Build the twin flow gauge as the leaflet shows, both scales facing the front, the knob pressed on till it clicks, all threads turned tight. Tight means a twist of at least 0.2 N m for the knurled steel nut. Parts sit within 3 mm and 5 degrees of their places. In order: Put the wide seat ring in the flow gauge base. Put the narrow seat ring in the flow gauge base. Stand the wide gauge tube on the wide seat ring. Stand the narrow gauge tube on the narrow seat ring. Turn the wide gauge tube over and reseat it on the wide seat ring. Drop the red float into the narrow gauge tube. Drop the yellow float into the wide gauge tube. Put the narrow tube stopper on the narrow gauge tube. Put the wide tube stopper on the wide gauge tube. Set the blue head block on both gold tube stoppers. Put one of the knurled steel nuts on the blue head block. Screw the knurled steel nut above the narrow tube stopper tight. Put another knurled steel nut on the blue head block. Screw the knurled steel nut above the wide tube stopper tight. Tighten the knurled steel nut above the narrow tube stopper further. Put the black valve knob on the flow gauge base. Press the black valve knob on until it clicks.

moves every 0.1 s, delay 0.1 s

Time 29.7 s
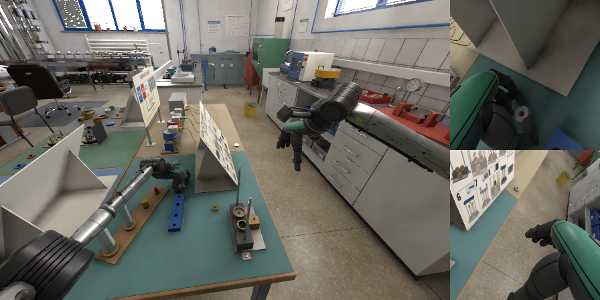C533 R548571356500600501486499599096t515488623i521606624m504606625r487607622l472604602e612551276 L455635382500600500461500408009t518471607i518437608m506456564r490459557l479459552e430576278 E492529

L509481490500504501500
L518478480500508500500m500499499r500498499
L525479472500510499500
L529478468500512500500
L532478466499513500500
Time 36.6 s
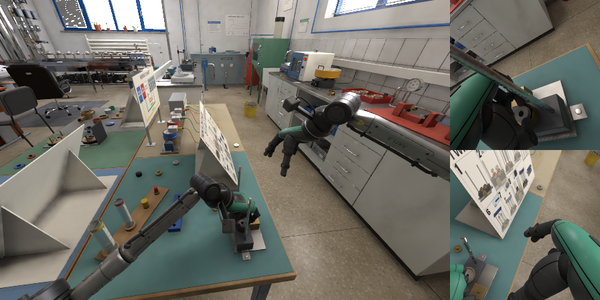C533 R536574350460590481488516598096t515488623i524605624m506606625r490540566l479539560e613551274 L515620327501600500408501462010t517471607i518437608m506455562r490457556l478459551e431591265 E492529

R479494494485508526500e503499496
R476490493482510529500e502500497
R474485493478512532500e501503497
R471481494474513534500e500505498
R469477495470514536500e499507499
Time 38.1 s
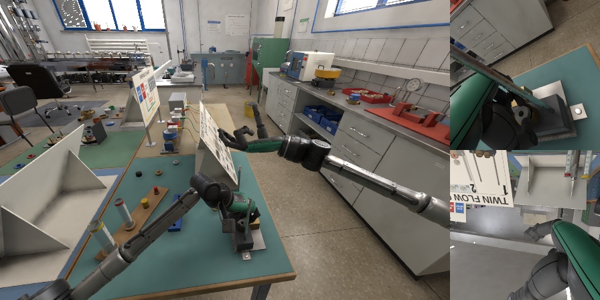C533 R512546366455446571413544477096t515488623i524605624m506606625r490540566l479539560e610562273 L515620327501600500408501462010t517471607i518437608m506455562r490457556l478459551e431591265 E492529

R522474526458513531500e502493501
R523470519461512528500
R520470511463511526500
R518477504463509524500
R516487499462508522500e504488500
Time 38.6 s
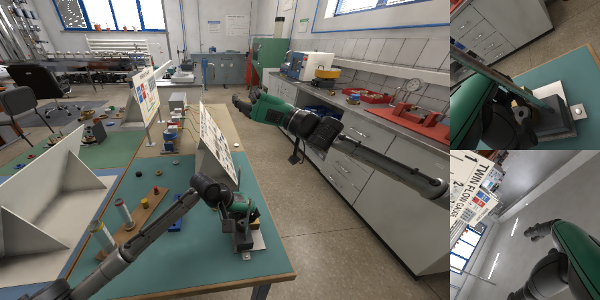C533 R524535377489500599403479489096t515488623i524605624m506606625r490540566l479539560e612555274 L515620327501600500408501462010t517471607i518437608m506455562r490457556l478459551e431591265 E492529

R518498497460509520500e502490501
R523509497460511516500e502492500
R529515498462513512500
R531519496465514509500
R530520493467514507500
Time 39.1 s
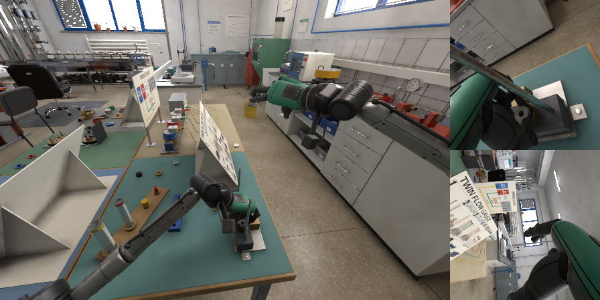C533 R538542374500564577415459533096t515488623i524605624m506606625r490540566l479539560e614551274 L515620327501600500408501462010t517471607i518437608m506455562r490457556l478459551e431591265 E492529

R528518489469513506500
R525514485471512506500
R522511482474511505500
R519508481476509504500
R516506480478508503500
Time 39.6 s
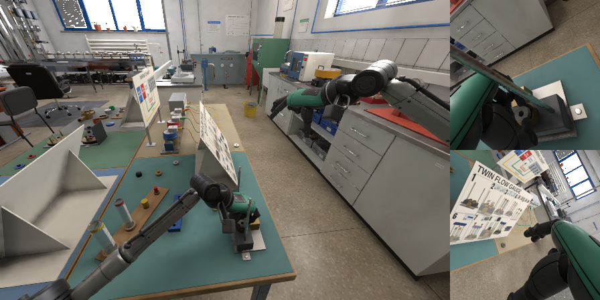C533 R551551365503594534429478567096t515488623i524605624m506606625r490540566l479539560e615547274 L515620327501600500408501462010t517471607i518437608m506455562r490457556l478459551e431591265 E492529

R513503481481507503500e499499502
R511502483484505502500
R509501484486504502500
R507499487489504501500
R506499490491503501500
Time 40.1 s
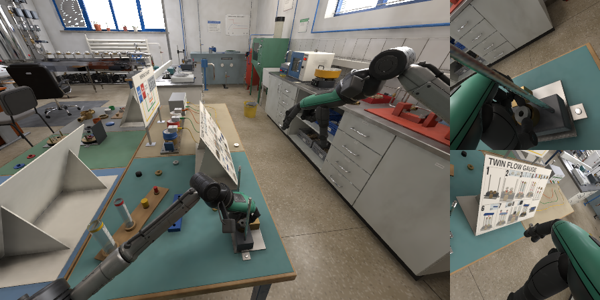C533 R557553354501600506437496578096t515488623i524605624m506606625r490540566l479539560e615546274 L515620327501600500408501462010t517471607i518437608m506455562r490457556l478459551e431591265 E492529

R504499492494501501500
R502500496497501500500
hold
R500500500499500500500
hold
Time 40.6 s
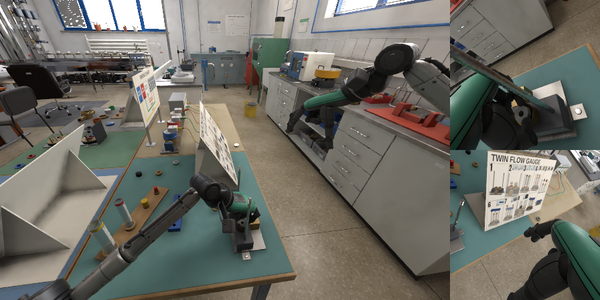C533 R558553352500600500439500579096t515488623i524605624m506606625r490540566l479539560e615546274 L515620327501600500408501462010t517471607i518437608m506455562r490457556l478459551e431591265 E492529

hold
Rt500505501i500491501m500494500 Lt500498499i501504499
Rt500511501i500486501m500489500 Lt501500500i500501500
Rt500511501i500486500m500488500 Lt500501500i500499500
Rt500512500i500489500m500488500 Lt500502500i500498499
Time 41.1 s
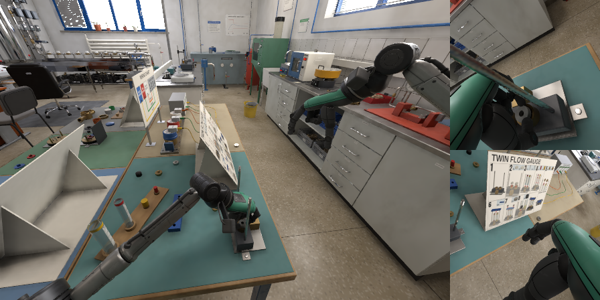C533 R558553352500600500438500579082t515497624i524592625m506596625r490540566l479539560e615546274 L515620327501600500408501462011t518471607i518436609m506455562r490457556l478459551e431591265 E492529

Rt500512500i500488500m500488500 Lt499503500i500497499
Rt500513500i500487500m500488500 Lt499503500i499497500
Rt500513500i500494500m500488500 Lt499505500i499494500m500501504r500502504l500501502
Rt500510500i500495500m500495500 Lm500501506l501502505
Rt500503500m500495500 Lr500502507
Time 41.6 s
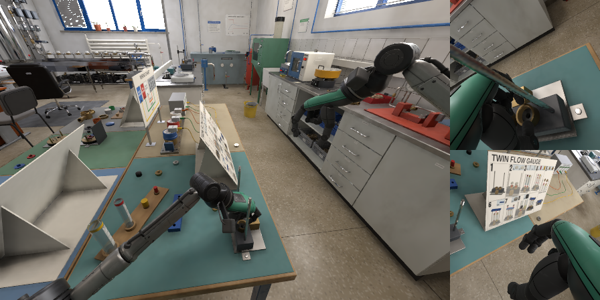C533 R558553352500600500438500579048t515516624i524578625m506579625r490540566l479539560e615546274 L515620327501600500408501462019t516477607i517430608m506456566r490458559l478460553e431591265 E492529

Rt500502500m500497500 Lm500500506r500500504l500501502
Rt500508499i499495499m500494499r500501499l500500499 Lm500500505r500500504l500500502
Rt500501500i500499500m500498500r500501500l500501500 Lm500501505r500500502
R492501497501498500500i500501500 L499493500r500500502
R477505493502495500500 L497482500500499500500r500500502l500500502
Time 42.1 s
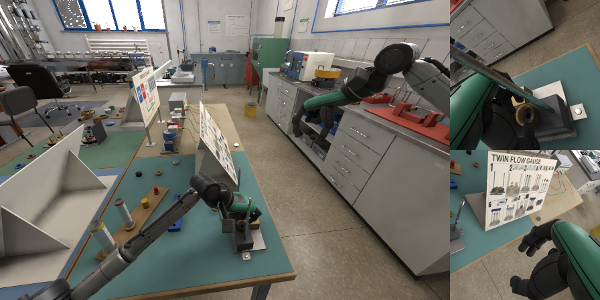C533 R557553352500600500438500578041t515519624i524575625m506575625r490541566l479539560e615546274 L515619327501600500408501462020t516477607i517429608m506457573r490459564l478461557e430590266 E492529

R463509489502492499500t500499500 L486474498500497500500m500500501
R454511487502490499500l500499500 L470472496500495500500r500501501
R449512485503489499500r500499500 L458473495500493500500r500501501l501500501
R447513484503489500500 L452474495500492501500
R448513484503489500500 L451475494499492501500
